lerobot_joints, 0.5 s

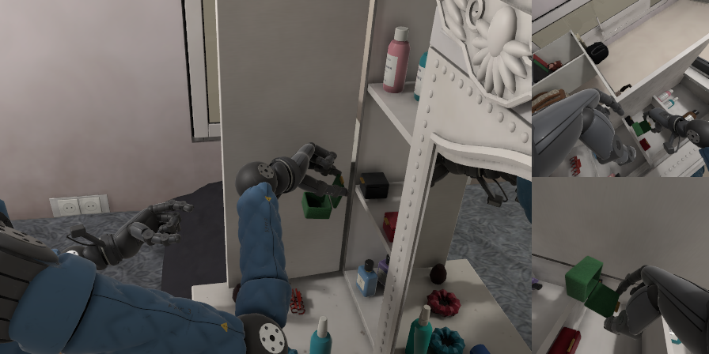R joints 43 39 -40 98 -7 -57 -10, 661 -346 386, 60 -70 -38, 79 60 14, 29, tips 22 15 124, 26 76 125, 6 45 63, -14 43 56. L joints 13 9 -54 92 78 22 25, 453 -105 302, 31 -93 17, -94 -33 -11, 39, tips 17 -8 123, 27 -84 125, 6 -43 75, -13 -40 67. Torso joints 576. Camera -149 -696 948, 71 46 -54, 55 -84 1
{"right_j1.pos": 43.0, "right_j2.pos": 38.6, "right_j3.pos": -40.2, "right_j4.pos": 98.1, "right_j5.pos": -6.6, "right_j6.pos": -57.4, "right_j7.pos": -10.0, "right_grip.pos": 30, "right_thumb_x.pos": 21.6, "right_thumb_y.pos": 15.5, "right_thumb_z.pos": 123.7, "right_index_x.pos": 26.2, "right_index_y.pos": 76.4, "right_index_z.pos": 124.7, "right_middle_x.pos": 5.6, "right_middle_y.pos": 45.3, "right_middle_z.pos": 63.1, "right_ring_x.pos": -13.5, "right_ring_y.pos": 42.6, "right_ring_z.pos": 56.0, "left_j1.pos": 13.3, "left_j2.pos": 8.6, "left_j3.pos": -54.1, "left_j4.pos": 91.7, "left_j5.pos": 78.2, "left_j6.pos": 21.9, "left_j7.pos": 25.3, "left_grip.pos": 41, "left_thumb_x.pos": 16.5, "left_thumb_y.pos": -8.2, "left_thumb_z.pos": 123.5, "left_index_x.pos": 27.0, "left_index_y.pos": -84.4, "left_index_z.pos": 125.4, "left_middle_x.pos": 5.6, "left_middle_y.pos": -43.5, "left_middle_z.pos": 74.7, "left_ring_x.pos": -13.1, "left_ring_y.pos": -40.4, "left_ring_z.pos": 66.6, "t1.pos": 575.9}

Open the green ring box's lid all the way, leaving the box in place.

{"right_j1.pos": 54.7, "right_j2.pos": 38.0, "right_j3.pos": -44.2, "right_j4.pos": 71.5, "right_j5.pos": 6.4, "right_j6.pos": -35.5, "right_j7.pos": -23.4, "right_grip.pos": 14, "right_thumb_x.pos": 26.6, "right_thumb_y.pos": 58.4, "right_thumb_z.pos": 108.7, "right_index_x.pos": 23.2, "right_index_y.pos": 35.1, "right_index_z.pos": 107.7, "right_middle_x.pos": 5.6, "right_middle_y.pos": 45.3, "right_middle_z.pos": 63.0, "right_ring_x.pos": -13.4, "right_ring_y.pos": 42.6, "right_ring_z.pos": 55.9, "left_j1.pos": 13.3, "left_j2.pos": 8.8, "left_j3.pos": -54.1, "left_j4.pos": 91.8, "left_j5.pos": 78.2, "left_j6.pos": 21.9, "left_j7.pos": 25.4, "left_grip.pos": 41, "left_thumb_x.pos": 16.6, "left_thumb_y.pos": -7.6, "left_thumb_z.pos": 123.5, "left_index_x.pos": 27.0, "left_index_y.pos": -84.1, "left_index_z.pos": 125.4, "left_middle_x.pos": 5.6, "left_middle_y.pos": -43.5, "left_middle_z.pos": 74.8, "left_ring_x.pos": -13.3, "left_ring_y.pos": -40.6, "left_ring_z.pos": 65.9, "t1.pos": 575.9}
